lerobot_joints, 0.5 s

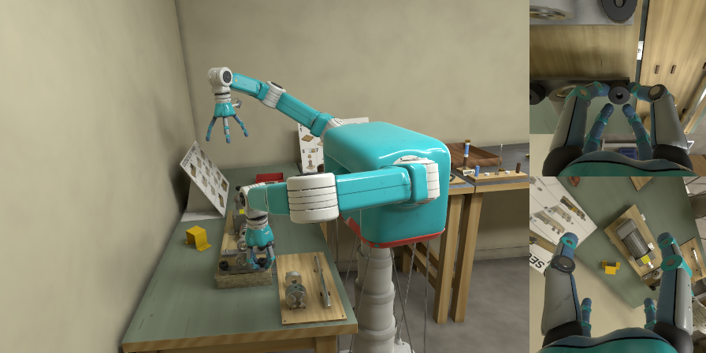R joints 114 66 -80 82 -63 107 134, 466 -281 372, 0 0 -100, 0 100 0, 126, tips 0 -73 123, 72 0 123, 0 72 123, -72 0 123. L joints 94 45 -93 106 -85 71 -66, 423 124 68, 0 0 -100, -80 -60 0, 31, tips 0 27 125, 23 0 124, 0 -17 122, -19 0 122. Torso joints 458. Base. Camera 501 958 634, -12 -93 -33, -98 16 -8
{"right_j1.pos": 114.4, "right_j2.pos": 65.6, "right_j3.pos": -80.2, "right_j4.pos": 81.9, "right_j5.pos": -63.1, "right_j6.pos": 107.3, "right_j7.pos": 134.0, "right_grip.pos": 100, "right_thumb_x.pos": 0.0, "right_thumb_y.pos": -72.6, "right_thumb_z.pos": 123.2, "right_index_x.pos": 72.4, "right_index_y.pos": 0.0, "right_index_z.pos": 123.3, "right_middle_x.pos": 0.0, "right_middle_y.pos": 72.4, "right_middle_z.pos": 123.3, "right_ring_x.pos": -72.4, "right_ring_y.pos": 0.0, "right_ring_z.pos": 123.3, "left_j1.pos": 93.6, "left_j2.pos": 45.0, "left_j3.pos": -92.8, "left_j4.pos": 105.6, "left_j5.pos": -84.5, "left_j6.pos": 71.0, "left_j7.pos": -65.8, "left_grip.pos": 24, "left_thumb_x.pos": 0.0, "left_thumb_y.pos": 26.8, "left_thumb_z.pos": 124.8, "left_index_x.pos": 22.8, "left_index_y.pos": 0.0, "left_index_z.pos": 123.6, "left_middle_x.pos": 0.0, "left_middle_y.pos": -17.3, "left_middle_z.pos": 121.7, "left_ring_x.pos": -18.7, "left_ring_y.pos": 0.0, "left_ring_z.pos": 122.2, "t1.pos": 457.7, "forward.pos": 0.0, "left.pos": 0.0, "turn_left.pos": 0.0}

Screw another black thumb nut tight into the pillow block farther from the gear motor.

{"right_j1.pos": 114.1, "right_j2.pos": 65.7, "right_j3.pos": -80.2, "right_j4.pos": 81.8, "right_j5.pos": -63.2, "right_j6.pos": 107.1, "right_j7.pos": 133.6, "right_grip.pos": 100, "right_thumb_x.pos": 0.0, "right_thumb_y.pos": -72.5, "right_thumb_z.pos": 123.2, "right_index_x.pos": 72.3, "right_index_y.pos": 0.0, "right_index_z.pos": 123.3, "right_middle_x.pos": 0.0, "right_middle_y.pos": 72.3, "right_middle_z.pos": 123.3, "right_ring_x.pos": -72.3, "right_ring_y.pos": 0.0, "right_ring_z.pos": 123.3, "left_j1.pos": 95.0, "left_j2.pos": 40.8, "left_j3.pos": -93.1, "left_j4.pos": 106.0, "left_j5.pos": -84.5, "left_j6.pos": 70.9, "left_j7.pos": -61.2, "left_grip.pos": 20, "left_thumb_x.pos": 0.0, "left_thumb_y.pos": 18.9, "left_thumb_z.pos": 122.4, "left_index_x.pos": 15.5, "left_index_y.pos": 0.0, "left_index_z.pos": 120.6, "left_middle_x.pos": 0.0, "left_middle_y.pos": -19.5, "left_middle_z.pos": 122.2, "left_ring_x.pos": -20.5, "left_ring_y.pos": 0.0, "left_ring_z.pos": 122.5, "t1.pos": 458.3, "forward.pos": 0.0, "left.pos": 0.0, "turn_left.pos": 0.0}
